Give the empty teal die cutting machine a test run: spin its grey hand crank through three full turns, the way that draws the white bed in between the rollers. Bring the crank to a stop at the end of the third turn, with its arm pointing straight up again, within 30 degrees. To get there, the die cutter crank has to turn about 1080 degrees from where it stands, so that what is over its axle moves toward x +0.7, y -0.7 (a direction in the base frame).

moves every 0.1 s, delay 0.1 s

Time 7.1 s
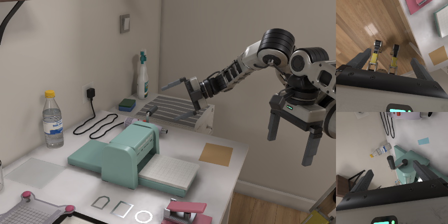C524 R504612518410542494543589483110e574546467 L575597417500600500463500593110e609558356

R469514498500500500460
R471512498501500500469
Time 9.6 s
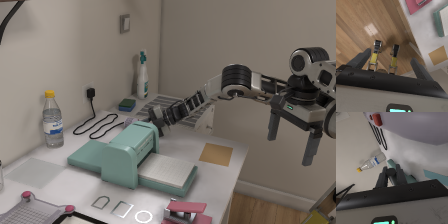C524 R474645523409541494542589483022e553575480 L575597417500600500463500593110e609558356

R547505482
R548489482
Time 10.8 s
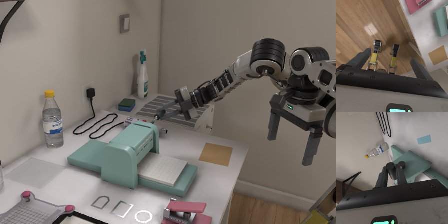C524 R494619515410542494543589483022e568552467 L575597417500600500463500593110e609558356

R453521517
R461534515
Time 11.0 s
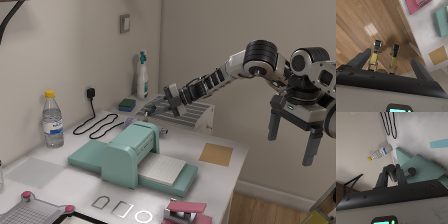C524 R484619519409541494542589483022e564555472 L575597417500600500463500593110e609558356

R470541511
R484544506
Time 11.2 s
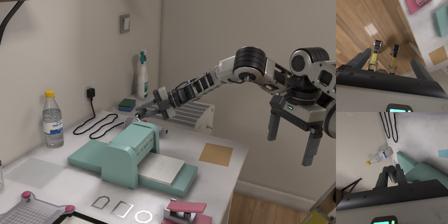C524 R475626522409542494542589483022e559562477 L575597417500600500463500593110e609558356

R496542501
R511540496
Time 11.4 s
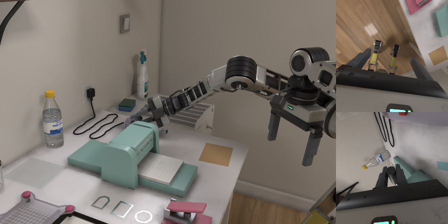C524 R471635524409541494542589483022e555569480 L575597417500600500463500593110e609558356

R525534491e497518488
R538523486
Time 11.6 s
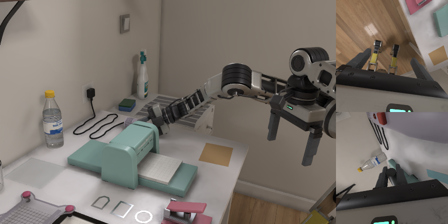C524 R473643523409541494542589483022e553574480 L575597417500600500463500593110e609558356

R545511483
R547494482
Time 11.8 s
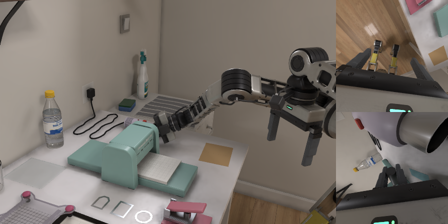C524 R480649520409542494542589483022e554577476 L575597417500600500463500593110e609558356

R547481482
R540468485
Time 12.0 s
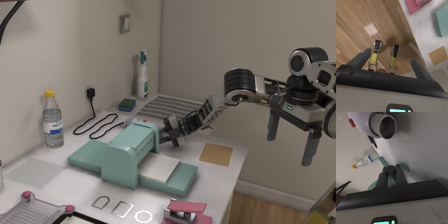C524 R490649516410542494543589483022e555574472 L575597417500600500463500593110e609558356

R531459488e522467481
R517456493e524467486
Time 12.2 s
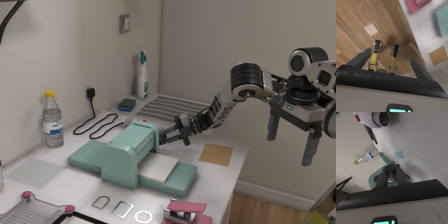C524 R499643513409542495542589483022e559568467 L575597417500600500463500593110e609558356

R506457498e523469492
R491459503
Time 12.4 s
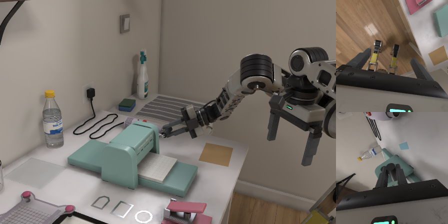C524 R503634511409542494542589483022e564561464 L575597417500600500463500593110e609558356

R478464508
R463474514
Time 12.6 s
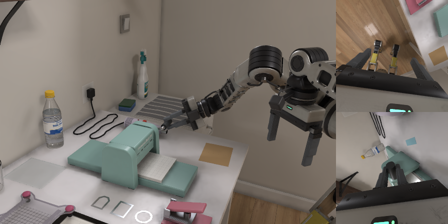C524 R502626511410542494543589483022e568555463 L575597417500600500463500593110e609558356

R454487517
R451503518
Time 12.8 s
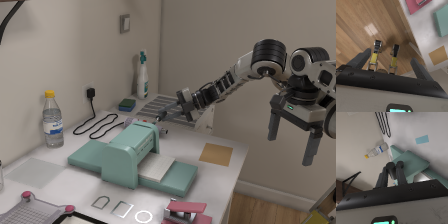C524 R495620514409542494542589483022e569552466 L575597417500600500463500593110e609558356

R451517518
R458531516
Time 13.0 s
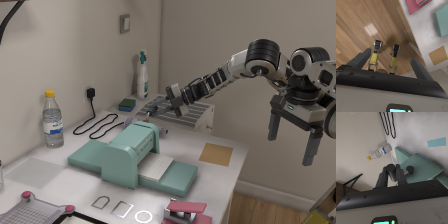C524 R485619518409542494542589483022e565555471 L575597417500600500463500593110e609558356

R467540512
R480543508
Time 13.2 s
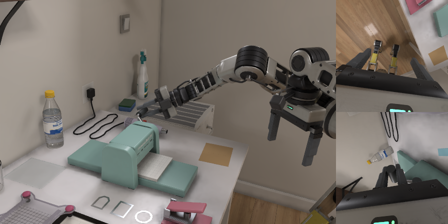C524 R476624522409541494542589483022e560561476 L575597417500600500463500593110e609558356

R492543503
R506541498e491527498
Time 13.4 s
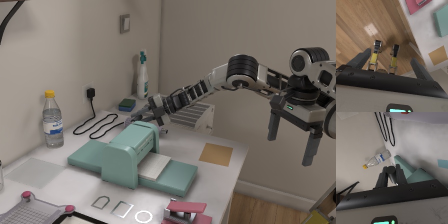C524 R472633523409542494542589483022e556568479 L575597417500600500463500593110e609558356

R520538493e495522491
R534528487e500511484
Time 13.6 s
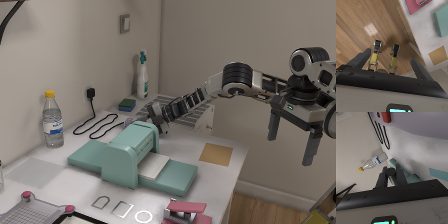C524 R472642523409541494542589483022e554574480 L575597417500600500463500593110e609558356

R543516484
R547499482
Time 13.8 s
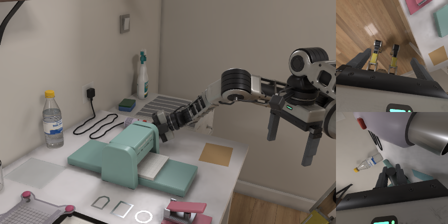C524 R479649521409542494542589483022e553577477 L575597417500600500463500593110e609558356

R547485482
R542471484
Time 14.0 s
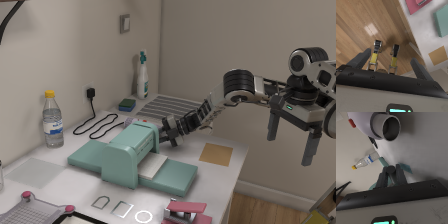C524 R489650517410542494543589483022e555575472 L575597417500600500463500593110e609558356

R534462487
R522456492e523466485
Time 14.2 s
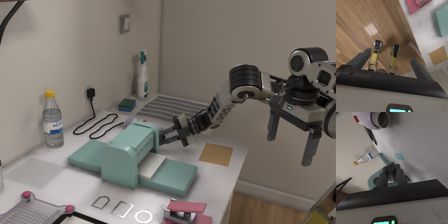C524 R498645513409542495542589483022e558569468 L575597417500600500463500593110e609558356

R510456496e523469489
R495457502e519473496
